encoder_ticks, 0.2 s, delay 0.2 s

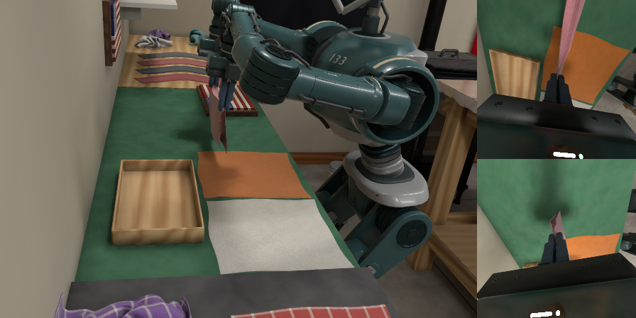R joints 98 50 -74 122 -79 104 -17, 373 -183 169, 10 -1 -99, -99 -1 -10, 3. L joints 103 17 -81 108 99 -98 3, 370 5 167, 12 0 -99, -99 -1 -12, 3. Torso joints 320. Base. Camera 538 1061 535, -18 -89 -43, -98 16 8
3164,2618,1203,3442,1145,3235,1858,3,3223,2244,1124,3280,3180,930,2077,3,320,0,0,2048

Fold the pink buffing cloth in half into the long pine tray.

3212,2482,1147,3348,1111,3198,1895,1,3224,2364,1130,3308,3149,918,1986,1,320,0,0,2048
